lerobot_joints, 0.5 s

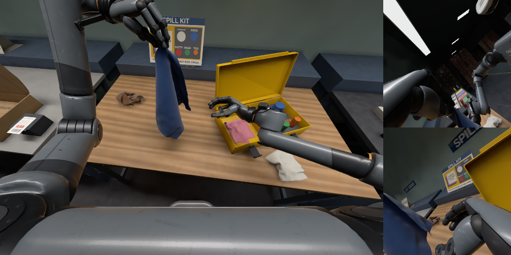R joints 18 78 -50 122 14 10 125, 495 -92 257, -9 95 -29, 100 9 -1, 38, tips 17 20 124, 26 74 125, 6 74 124, -13 40 67. L joints 52 29 7 96 120 -99 -34, 499 80 508, -19 -64 -75, 23 71 -66, 0, tips 15 -41 125, 24 -52 125, 6 -48 125, -14 -43 56. Torso joints 716. Base. Head 0 55. Camera 122 0 660, 57 0 -82, 0 -100 0
{"right_j1.pos": 17.7, "right_j2.pos": 78.0, "right_j3.pos": -50.3, "right_j4.pos": 122.3, "right_j5.pos": 13.7, "right_j6.pos": 10.2, "right_j7.pos": 125.5, "right_grip.pos": 40, "right_thumb_x.pos": 16.8, "right_thumb_y.pos": 19.6, "right_thumb_z.pos": 123.8, "right_index_x.pos": 26.0, "right_index_y.pos": 74.2, "right_index_z.pos": 124.9, "right_middle_x.pos": 5.6, "right_middle_y.pos": 73.9, "right_middle_z.pos": 124.5, "right_ring_x.pos": -13.1, "right_ring_y.pos": 40.2, "right_ring_z.pos": 66.5, "left_j1.pos": 51.9, "left_j2.pos": 29.2, "left_j3.pos": 6.8, "left_j4.pos": 96.0, "left_j5.pos": 119.9, "left_j6.pos": -99.3, "left_j7.pos": -33.5, "left_grip.pos": 0, "left_thumb_x.pos": 15.2, "left_thumb_y.pos": -41.0, "left_thumb_z.pos": 124.7, "left_index_x.pos": 23.9, "left_index_y.pos": -51.6, "left_index_z.pos": 125.1, "left_middle_x.pos": 5.6, "left_middle_y.pos": -48.3, "left_middle_z.pos": 125.3, "left_ring_x.pos": -13.5, "left_ring_y.pos": -42.6, "left_ring_z.pos": 56.2, "t1.pos": 715.9, "forward.pos": 0.0, "left.pos": 0.0, "turn_left.pos": 0.0, "pan.pos": 0.1, "tilt.pos": 55.1}

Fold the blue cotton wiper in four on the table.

{"right_j1.pos": 24.1, "right_j2.pos": 82.0, "right_j3.pos": -56.8, "right_j4.pos": 118.7, "right_j5.pos": 9.4, "right_j6.pos": 19.4, "right_j7.pos": 131.0, "right_grip.pos": 40, "right_thumb_x.pos": 16.5, "right_thumb_y.pos": 18.9, "right_thumb_z.pos": 123.9, "right_index_x.pos": 26.1, "right_index_y.pos": 74.1, "right_index_z.pos": 124.9, "right_middle_x.pos": 5.6, "right_middle_y.pos": 74.3, "right_middle_z.pos": 124.4, "right_ring_x.pos": -13.3, "right_ring_y.pos": 40.2, "right_ring_z.pos": 66.2, "left_j1.pos": 58.2, "left_j2.pos": 27.9, "left_j3.pos": 0.8, "left_j4.pos": 87.5, "left_j5.pos": 130.7, "left_j6.pos": -106.6, "left_j7.pos": -38.3, "left_grip.pos": 0, "left_thumb_x.pos": 18.9, "left_thumb_y.pos": -62.6, "left_thumb_z.pos": 116.8, "left_index_x.pos": 23.0, "left_index_y.pos": -42.3, "left_index_z.pos": 121.3, "left_middle_x.pos": 5.6, "left_middle_y.pos": -39.4, "left_middle_z.pos": 120.4, "left_ring_x.pos": -13.4, "left_ring_y.pos": -42.1, "left_ring_z.pos": 56.5, "t1.pos": 715.4, "forward.pos": 0.0, "left.pos": 0.0, "turn_left.pos": 0.0, "pan.pos": 0.1, "tilt.pos": 55.1}
